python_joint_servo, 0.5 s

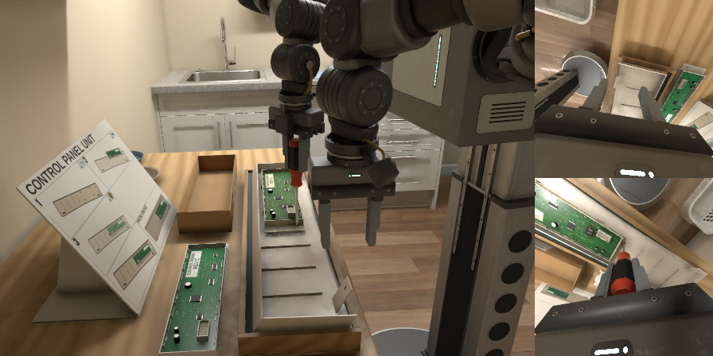R joints 108 -6 -102 104 -72 14 165, 409 41 202, -1 0 -100, -58 81 0, 28. L joints 119 52 -121 130 -74 9 66, 408 344 200, -1 0 -100, 99 -15 -1, 55. Torso joints 773. Base. Camera 609 842 516, -16 -91 -38, -98 18 -3
right.servo_j([1.889, -0.108, -1.784, 1.821, -1.251, 0.252, 2.882])
right.gripper.move(0.028)
left.servo_j([2.069, 0.909, -2.105, 2.267, -1.289, 0.156, 1.151])
left.gripper.move(0.055)
torso.move(0.773)
base.move(0.000, 0.000, 0.000)

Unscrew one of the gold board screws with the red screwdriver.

right.servo_j([1.939, -0.118, -1.862, 1.833, -1.147, 0.277, 2.034])
right.gripper.move(0.000)
left.servo_j([2.069, 0.909, -2.105, 2.264, -1.289, 0.157, 1.148])
base.move(0.000, 0.000, 0.001)
